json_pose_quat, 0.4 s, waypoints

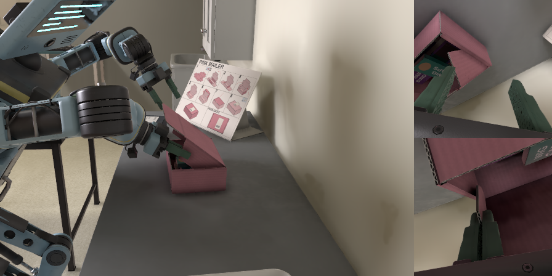R 569 -102 119, 88 -3 -48, 10 99 12, 2. L 545 174 204, 51 -16 -85, 73 60 32, 68. Base. Camera 452 -1083 538, 17 92 -35, 99 -17 2
{"right": {"position": [0.569, -0.102, 0.119], "rotation": [0.508, 0.073, 0.858, 0.025], "gripper": 0.002}, "left": {"position": [0.545, 0.174, 0.204], "rotation": [0.272, 0.447, 0.851, 0.048], "gripper": 0.068}, "base": [0.000, 0.000, 0.000]}

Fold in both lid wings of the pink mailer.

{"right": {"position": [0.570, -0.102, 0.117], "rotation": [0.504, 0.072, 0.861, 0.026], "gripper": 0.000}, "left": {"position": [0.570, 0.122, 0.241], "rotation": [0.122, 0.654, 0.743, 0.078]}}
